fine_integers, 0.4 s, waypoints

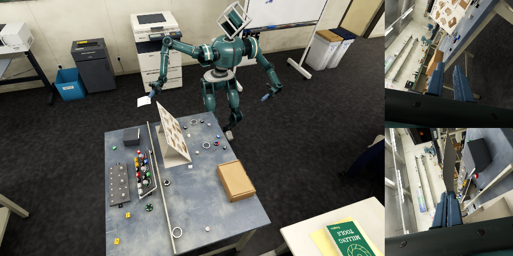R 203 -732 976, 71 -68 -17, -12 12 -99, 0. L 426 184 894, 34 -94 -10, -28 0 -96, 17. Base. Camera 1538 -835 2009, -64 22 -73, 32 95 1
20279,-73180,97618,-8100,19169,-16096,0,42644,18395,89366,-6865,21819,-20691,1680,0,0,0

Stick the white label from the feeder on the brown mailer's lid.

20337,-73120,97661,-8115,19172,-16106,0,42711,18448,89306,-6879,21818,-20702,1680,4548,3047,-811
